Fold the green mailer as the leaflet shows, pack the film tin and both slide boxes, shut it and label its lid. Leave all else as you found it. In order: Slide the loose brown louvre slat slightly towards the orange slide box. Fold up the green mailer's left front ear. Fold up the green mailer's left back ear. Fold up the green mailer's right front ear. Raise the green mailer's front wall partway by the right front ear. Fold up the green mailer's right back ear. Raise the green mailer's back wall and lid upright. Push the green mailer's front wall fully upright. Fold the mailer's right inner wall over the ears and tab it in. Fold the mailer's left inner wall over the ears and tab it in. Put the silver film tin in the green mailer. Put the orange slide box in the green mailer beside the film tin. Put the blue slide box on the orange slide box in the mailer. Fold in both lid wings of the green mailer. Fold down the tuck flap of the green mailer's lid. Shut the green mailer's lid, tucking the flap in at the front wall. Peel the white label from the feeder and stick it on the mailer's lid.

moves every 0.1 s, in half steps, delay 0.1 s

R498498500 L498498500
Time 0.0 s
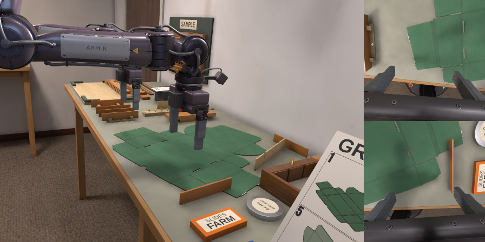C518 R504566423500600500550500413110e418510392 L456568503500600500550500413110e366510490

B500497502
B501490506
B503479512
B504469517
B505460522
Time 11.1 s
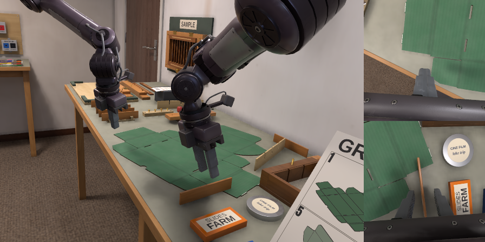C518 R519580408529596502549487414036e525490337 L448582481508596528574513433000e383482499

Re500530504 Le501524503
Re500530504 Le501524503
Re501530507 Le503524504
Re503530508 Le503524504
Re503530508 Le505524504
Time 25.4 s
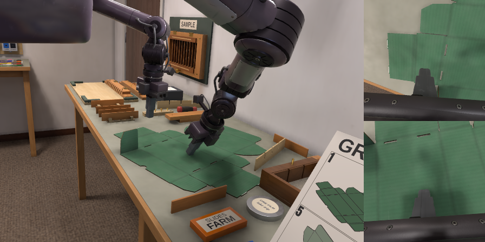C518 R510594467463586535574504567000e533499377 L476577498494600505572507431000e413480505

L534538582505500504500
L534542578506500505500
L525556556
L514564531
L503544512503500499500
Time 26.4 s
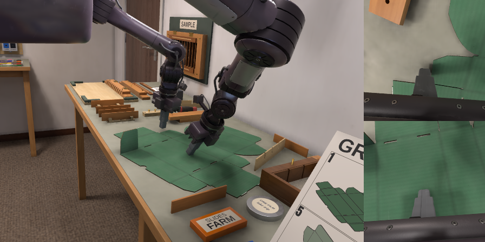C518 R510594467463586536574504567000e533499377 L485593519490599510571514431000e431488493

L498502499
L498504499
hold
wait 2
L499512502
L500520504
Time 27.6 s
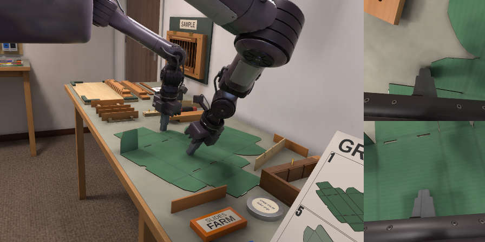C518 R510594467463586535574504567000e533499377 L486596519490599510571514431000e433490491

L502494490
L502488490
R494524504 L502484490
L505478489
L506472487
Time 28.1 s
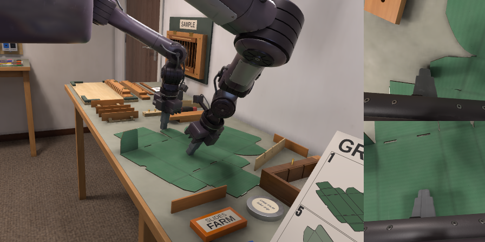C518 R510595467463586535574505567000e533499377 L486594518490599511571515432000e432488492

L510466483
L515462478496500500500
R495524502 L524462472495500497500
R496524500 L532468464492500494500
R496524498 L541482455489500490500
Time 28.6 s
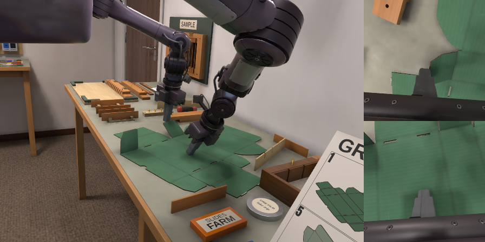C518 R510595467463586535574505567000e533499377 L489584515490599510572514432000e432484494

R497524496 L546496449487502490500
L547510452489500490500
L547516456491500491500
L544528459494500493500
L537540464497500496500
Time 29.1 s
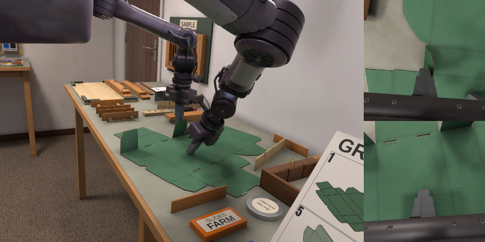C518 R510594467463586535574504567000e533499377 L501583503498600501572502431000e436485490

L525548474
L517550484
L508534493
L500512500
L492480507
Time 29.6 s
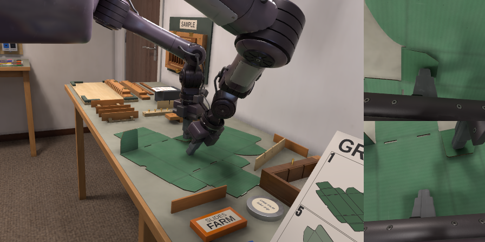C518 R510594467463586536574504567000e533499377 L508594496499600500572500431000e446492477

L482452516
L471438528e458462566
L466442530
L462444520
L464446505
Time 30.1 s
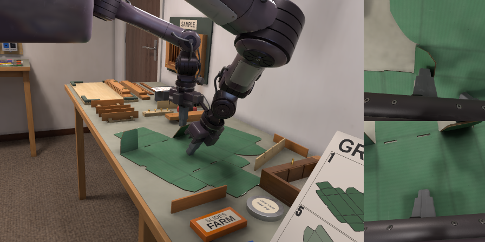C518 R510594467463586536574504567000e533499377 L503583501500600500572500431000e436485490

L477466502
L491488500
hold
hold
L499502502
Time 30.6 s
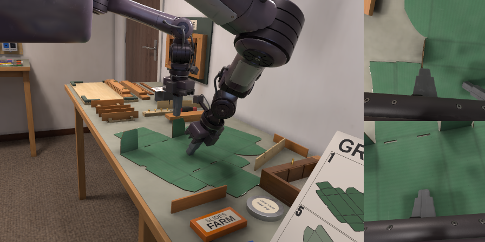C518 R510594467463586536574504567000e533499377 L498575502500600500572500431000e429481497

R497522496
R497508496 L499500493499516497500
R498488495 L499496478496536494500
R507468481493518497500 L498494471497546492500
R516454461485540495500 L497490465497550492540
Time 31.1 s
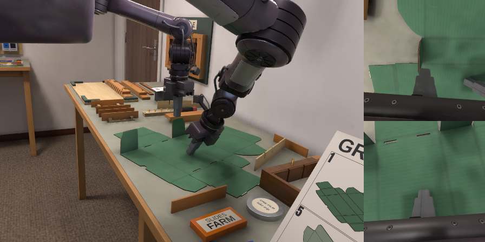C518 R510594467464586535574505567000e533498376 L498575500502600498563498422000e428481498

R520456443481550493500 L494490462497550492540e489488508
R519464441479552492500 L496494463498550490540e492488507
R517476440478554494500 L496498467497550492540
R514488438478554494500 L496502467495548491540
R510500432478552494500e505494476 L492508470497548492535
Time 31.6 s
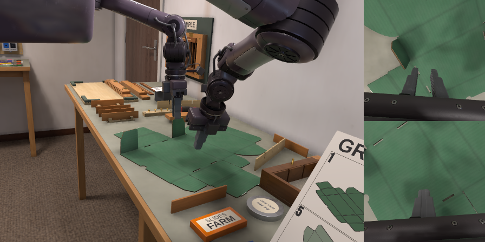C518 R515584453484594531596508527000e538495362 L498574491508599494519492402031e423478501

R508504431479552492500 L488512470501550494500
R505506427479554492500 L486514469504550495500
R504506427478554494500 L482518467504550495500
R506504427478552494500 L481522465504550495500
R505504429479552492500 L480526466505548494500e505498498
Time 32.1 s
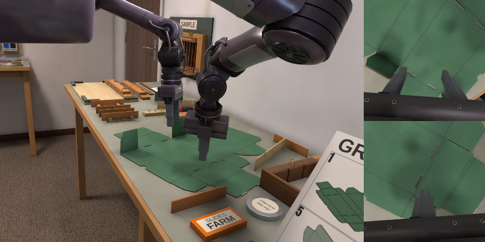C518 R518585434502599515597502476000e538495355 L495577482509599490472493404066e422478502

R504508427479554492500e500498509 L480530466505548494500
R504512427478554494500e507484519 L480536468504548495500
R502528444482542496500e507486523 L483550474504538497500
R500550467488526497500e498506523 L492560485504522497500
R498544486495512497500 L496552494501510498500
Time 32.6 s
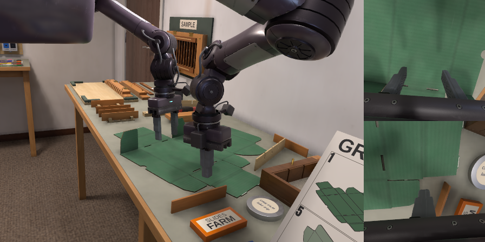C518 R519588415510599494575489435000e539493356 L491587474509599490434499425066e423480501

R498518495498504499500 L496536498
L497524501
L496522498
L496522498
hold
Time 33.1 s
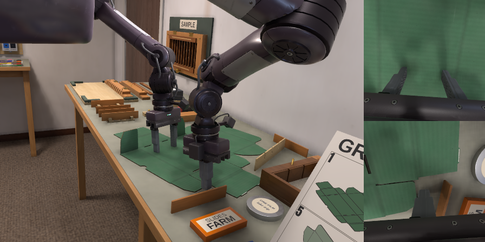C518 R519594413510599491571486431000e538495358 L491596473510599490430500428066e425485498

hold
hold
hold
R501498503
hold
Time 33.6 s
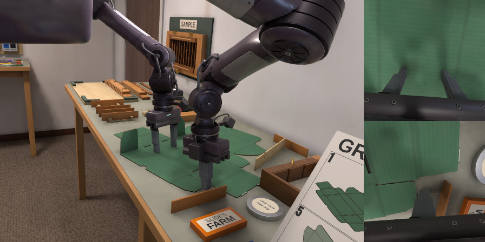C518 R519594413510599491571486431000e538495358 L491596473510599490430500428066e425485498

hold
R498510499
R495520497
R494516499 L497522496
R496504505
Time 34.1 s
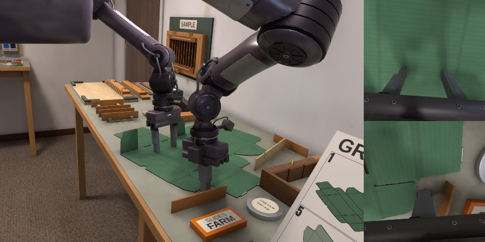C518 R519596413510599491571486431000e538496359 L491596473510599491430500428066e425485498

R493504510 L499522493
R491502515
R489500519 L502522492
R494496513
R495488511
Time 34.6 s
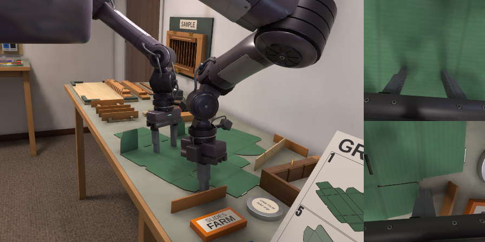C518 R518596415511599489571485431000e537496361 L491596473509599491430500428066e426485498

R496482509
R495474511
R491468514
R487462518e508476515
R483458523e511468523
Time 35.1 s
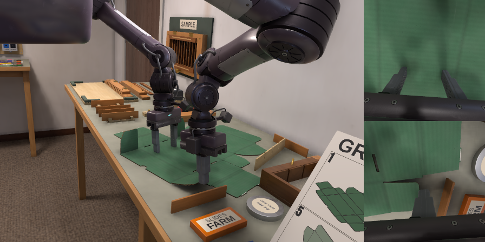C518 R517590415510599489571485431000e538495361 L491596473509599491430500428066e426485498

R474460532505500504500e509470528 L499522493
R464466538508500506500e508470530 L498522495
R455480548511500510500e506470534 L497522496
R450496554512500512500e500484533 L498522499
R449510551510500511500e493504528
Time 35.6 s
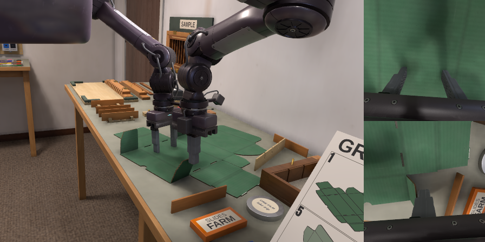C518 R509582424506600494572492431000e540486369 L491596473509599491430500428066e426485498

R452516546511500510500
R456528541
R463538536503500504500
R472548527
R483548518
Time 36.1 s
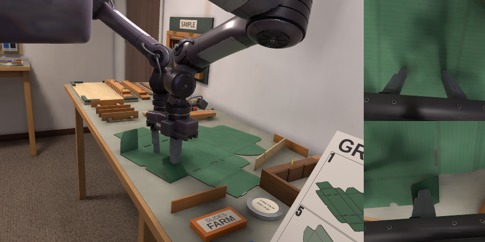C518 R498589435500600500572500430000e536491378 L491596473509599491430500428066e426485498

R491534509
R497512501
R503482488504494497500
R507454475504488495500
R514446460505484494500
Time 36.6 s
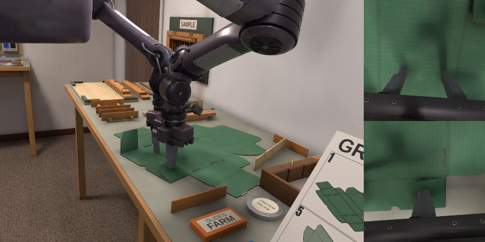C518 R497591435501600502574500433000e534494379 L491596473510599490430500428066e426485498

R518454449505484494500
R517470435503484495500
R512486433503486495500
R491508440
R473526454
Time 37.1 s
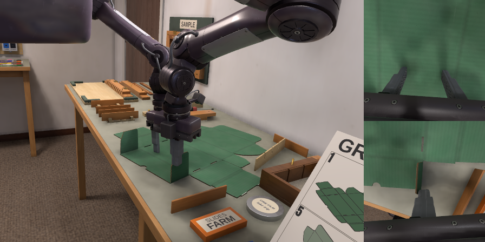C518 R500583420506600506583498444000e540487364 L491596473509599491430500428066e426485498

R474540485500500500500
R484542510
R493528514
hold
hold
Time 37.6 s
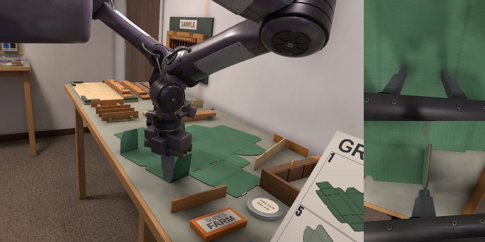C518 R495591418506600506583498444000e539493363 L491596473509599490430500428066e426485498

hold
R500500500
hold
R504498506
R508496511
R508488511
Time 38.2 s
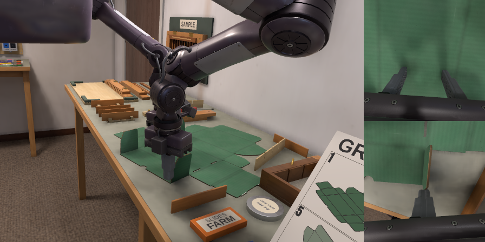C518 R496591418506600506583498444000e539493363 L491596473509599491430500428066e426485498

R507478508
R512470512
R517466519
R524466525e508474511
R529466532
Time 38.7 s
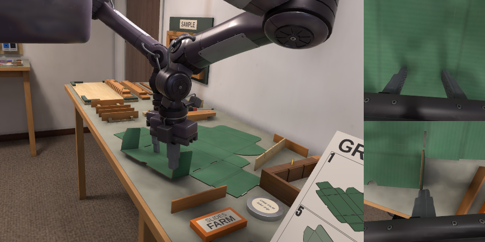C518 R499584421506600506583499444000e540490364 L491596473510599491431500428066e426485498

R534470536
R539478540
R541488544
R542496542 L493522497
R541506539
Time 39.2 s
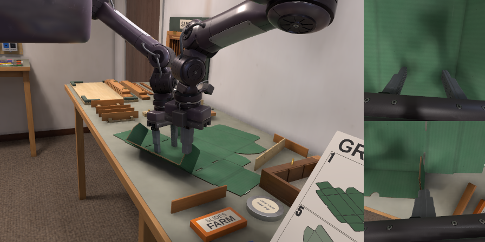C518 R507577430505600506583499444000e541485367 L491596473510599490431500428065e426485498

R540514537
R535528530
R528532524
R511514505
R496490489
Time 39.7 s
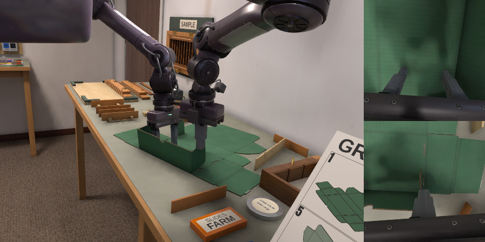C518 R516578440506600507582499443000e540484371 L491596473510599490431500428065e426485498

R494468488e506482496
R505454498e507472499
R539470505496504498500
R577494510492508498500e503476512
R592510515490512498500e501476522
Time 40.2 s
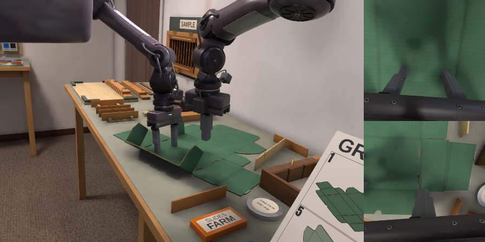C518 R521571439507600505581497442000e541480370 L491596473510599490431500428065e426485498

R590518520490512498500e494486537
R581532525490510498500
R578544532491510496500
R574550535493512497500
R571554533493512497500
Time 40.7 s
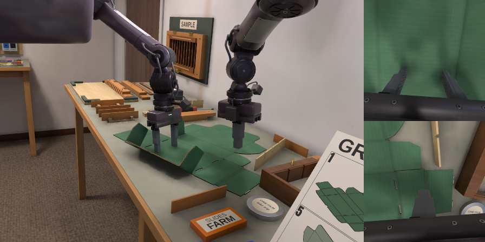C518 R545579446509599495575490434000e539479381 L491596473510599491431500428065e425485498

R551566524495508497500
R526570515497504496500
R509546504
R502516501
hold
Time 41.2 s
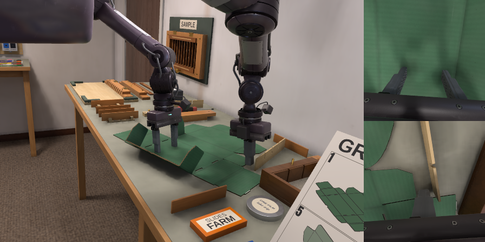C518 R555593450510599490571486431000e529488396 L491596473510599490431500428065e425485498

hold
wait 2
R498500499
R496502498
hold
hold
